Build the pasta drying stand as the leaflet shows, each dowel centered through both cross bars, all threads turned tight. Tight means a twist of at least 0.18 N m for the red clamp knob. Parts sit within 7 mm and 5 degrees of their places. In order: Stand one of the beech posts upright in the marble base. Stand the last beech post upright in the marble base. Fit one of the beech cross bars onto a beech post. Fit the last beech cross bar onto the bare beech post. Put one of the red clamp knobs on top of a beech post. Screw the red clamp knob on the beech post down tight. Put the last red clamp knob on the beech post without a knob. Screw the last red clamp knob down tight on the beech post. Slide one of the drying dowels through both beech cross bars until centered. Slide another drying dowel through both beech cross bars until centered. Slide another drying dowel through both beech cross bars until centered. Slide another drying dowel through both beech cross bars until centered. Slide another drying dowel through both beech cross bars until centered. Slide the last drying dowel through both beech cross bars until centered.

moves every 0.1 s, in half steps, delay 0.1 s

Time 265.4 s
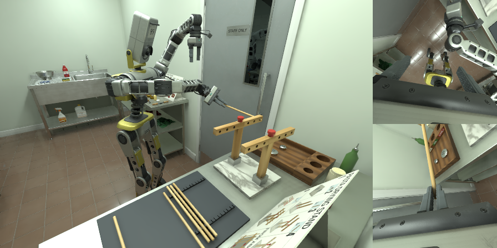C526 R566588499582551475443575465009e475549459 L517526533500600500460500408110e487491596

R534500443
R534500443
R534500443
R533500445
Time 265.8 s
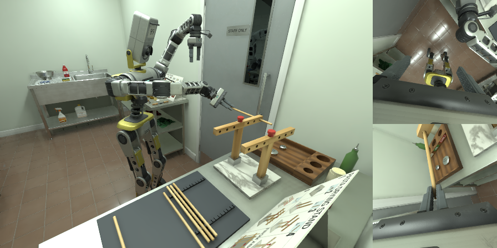C526 R574588486582551474443575465009e474550455 L517526533500600500460500408110e487491596

R532498447
R529498452
R522500462
R518500471
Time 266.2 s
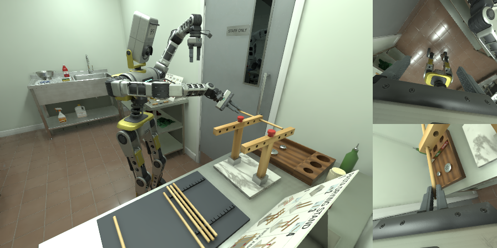C526 R580587475582551475443575465009e473551453 L517526533500600500460500408110e487491596

R517500473
R517500473
R519500467
R521500464
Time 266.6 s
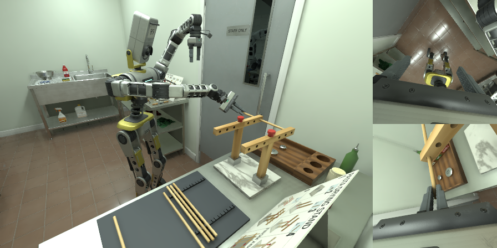C526 R584587469582551475443575465009e473552454 L517526533500600500460500408110e487491596

R522500462
R524500463
R522500466
R517500473
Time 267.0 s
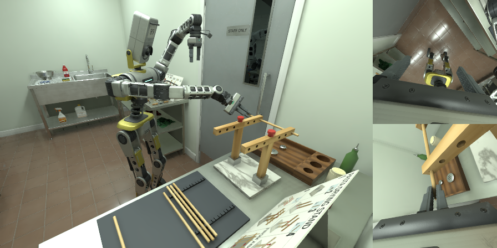C526 R589587460582551475443575465009e474554456 L517526533500600500460500408110e487491596

R508500484
hold
hold
hold
R500500500502500501514
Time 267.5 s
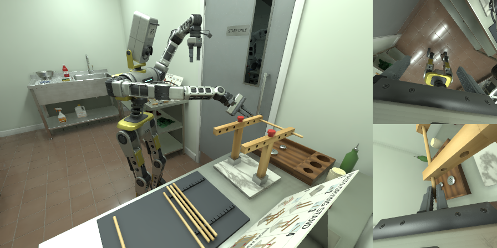C526 R591587457583550475444575465009e475555458 L517526533500600500460500408110e487491596

hold
hold
hold
hold
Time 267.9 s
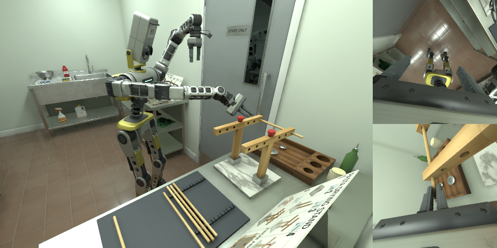C526 R591587457582551475443575466021e475555458 L517526533500600500460500408110e487491596

hold
R491494503
R474482511
R459478512499500502500
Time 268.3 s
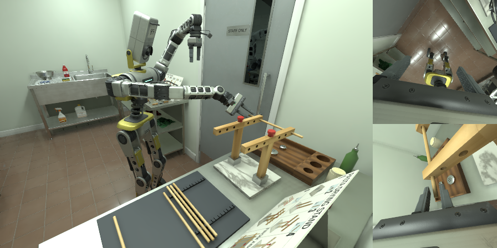C526 R589587458582551475443575466023e475554456 L517526534500600500460500408110e487491596

R452484507498500503500
R447500490497500508500
R439524465496500514500
R428540446494498520500
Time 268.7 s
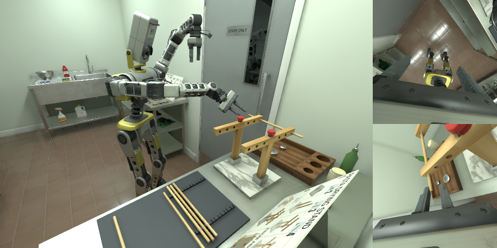C526 R578585458580554474440572464023e469550446 L517526534500600500460500408110e487491596

R418548435492498523500
R410552433493498526500e446494439
R406554432494496527500e440490442
R406554432494496527500
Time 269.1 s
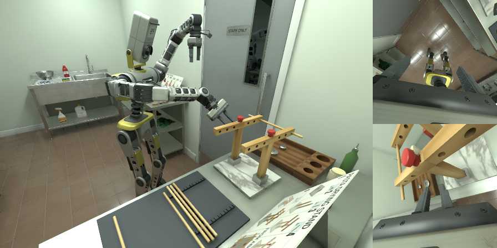C526 R560595444570566472429558460023e458549432 L517526533500600500460500408110e487491596

R405554434494496527500
R405552434494494527500
R404552435494494527500
R404550435495494526500
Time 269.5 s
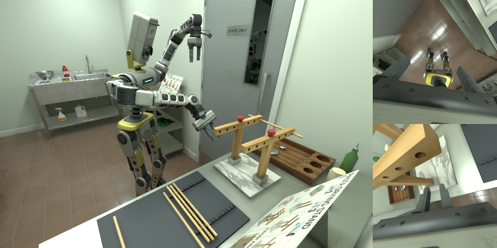C526 R538607429557577471421541454023e444548421 L517526533500600500460500408110e487491596

R403550437495494526500
R401550439497494527500
R401550439497494527500
R401550439497494527500
